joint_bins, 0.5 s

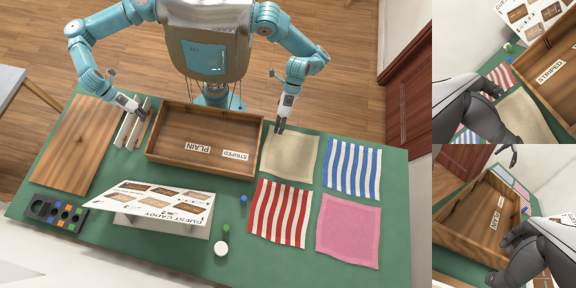R joints 74 64 -64 109 102 -66 -35, 454 -231 176, 0 0 -100, 27 96 0, 49, tips 16 13 125, 21 78 126, 4 76 125. L joints -4 51 29 144 55 -95 27, 364 363 180, 0 0 -100, -100 0 0, 96, tips 15 12 123, 21 -106 124, 4 -106 125. Torso joints 293. Base. Camera 862 242 1063, -36 -12 -93, -21 98 -4

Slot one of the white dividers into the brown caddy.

110 133 130 103 151 114 52 93 128 132 128 128 125 128 128 126 128 128 128 128 128 128 128 128 255 128 128 128 128 128 128 128 128 128 128 128 128 128
